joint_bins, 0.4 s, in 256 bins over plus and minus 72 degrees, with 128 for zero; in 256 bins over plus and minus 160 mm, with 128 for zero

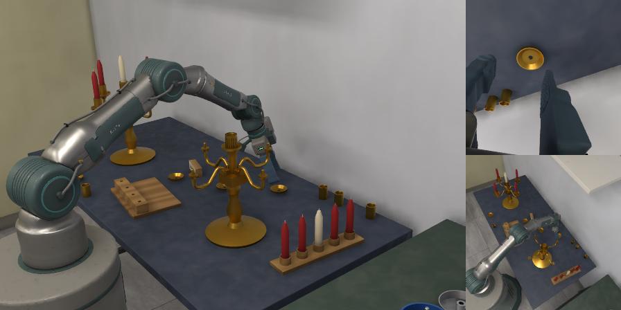R joints -9 61 61 -17 39 66, 827 79 76, 36 -12 -92, 69 70 17, 70. Torso joints 125. Base. Camera -338 -1149 841, 58 72 -39, 77 -64 -5

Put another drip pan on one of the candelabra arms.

129 138 118 128 128 127 197 128 128 128 128
